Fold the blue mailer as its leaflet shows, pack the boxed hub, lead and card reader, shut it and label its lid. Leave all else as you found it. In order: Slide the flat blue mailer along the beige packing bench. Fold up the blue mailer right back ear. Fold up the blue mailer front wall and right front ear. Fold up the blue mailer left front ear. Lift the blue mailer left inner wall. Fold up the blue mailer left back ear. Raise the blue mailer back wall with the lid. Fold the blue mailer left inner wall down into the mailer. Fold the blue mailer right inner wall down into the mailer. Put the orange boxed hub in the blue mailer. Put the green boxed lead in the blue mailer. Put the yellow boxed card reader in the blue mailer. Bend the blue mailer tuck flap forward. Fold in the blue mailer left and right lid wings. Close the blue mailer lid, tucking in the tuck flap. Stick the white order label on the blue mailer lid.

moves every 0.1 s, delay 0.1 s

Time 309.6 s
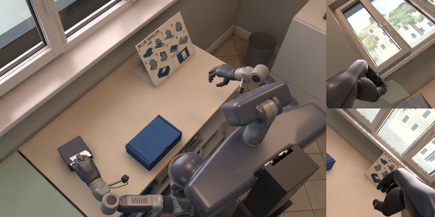C556 R560808501469593518420464547025t515527624i521566626m504567625r487567622l472570610e652810444 L415810400448553567532585458000t515461624i521451625m504449625r488453622l472451609e518834359

B492499510
B478497527
L502499496501500500500 B464494545
B454492556
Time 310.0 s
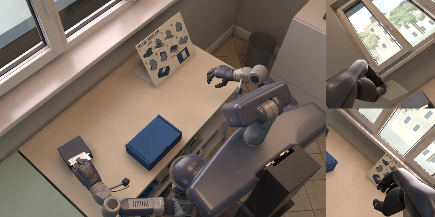C556 R557809498469594517418465545025t515527624i521566626m504567625r487567622l472570610e652810444 L416811393446554565534584458000t515461624i520451625m504449625r488453622l472451609e521834354

L503497496 B451491559
B454492556
B464494545
B478497529
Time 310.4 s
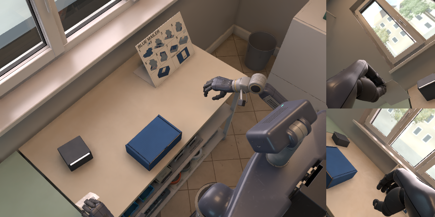C556 R552808477466593512412464529025t515527624i521566626m504567625r487567622l472570610e654810442 L431810349435553555540585466000t515461624i520451625m504449625r488453622l472451609e540834331

B492499511
hold
hold
hold
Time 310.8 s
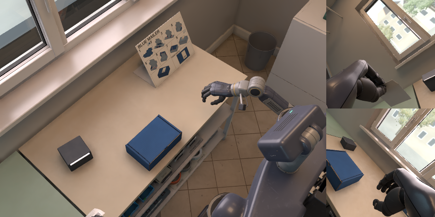C556 R550808473466593510410464525025t515527624i521566626m504567625r487567622l472570610e654810442 L436810339433553551542585468000t515461624i520451625m504449625r488453622l472451609e546834325

hold
R492499496500497498500 L514499517501500501500
R479501495500494496500 L523500539501501501500
R474503495500493495500 L527501548501501501500
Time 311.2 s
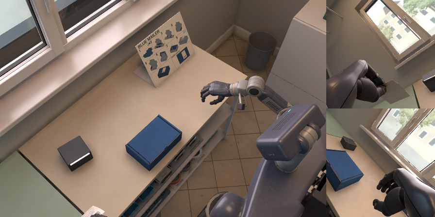C556 R548808473467594509409465524025t515527624i521566626m504567625r487567622l472570610e653809444 L437810342432552552542585468000t515461624i520451625m504449625r488453622l472451609e549834326

R475502495501493495500 L527500547501501502500
R476501494501493495500 L528500545501502502500
R476501493500492495500 L528500545
R475501493500492495500 L527500545502501501500
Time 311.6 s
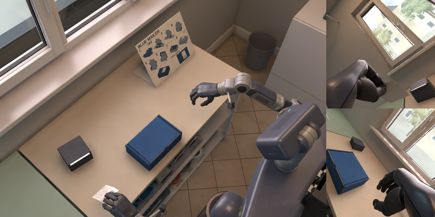C556 R537810471474596506405473513025t515527624i521566626m504567625r487567622l472570610e644804457 L449811363432551554539586468000t515461624i520451625m504449625r488453622l472451609e565832325

R475502493500493495500 L527500545502501502500
R475502494500493495500e475484520 L527501545501502502500
R475501494501493495500 L527500545501502501500
R476501493501493495500 L527500545502501501500e500499492
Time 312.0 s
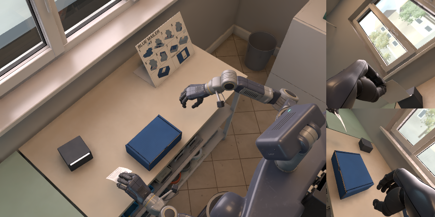C556 R526811468481598503402481502025t515527624i521566626m504567625r487567622l472570610e632797467 L460811384432548556537588469000t515461624i520451625m504449625r488453622l472451609e573829320

R477502494500493496500 L526501544502501501500i500503499m501505498e493501490
R482501495500495497500 L520501533501501501500e481504483
R487500496501497498500 L514500523e479505485
R490500496500497498500 L511499518501501501500e484504493
